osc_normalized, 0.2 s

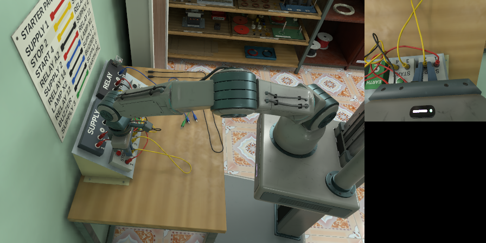R 606 161 884, -11 -1 -99, -14 99 0, 10. Base. Camera 366 653 1692, 9 -63 -77, -98 -20 6

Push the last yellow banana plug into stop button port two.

[-0.026, 0.001, 0.035, 0.002, 0.023, 0.001, 0.61, 0.000, 0.000, 0.000]
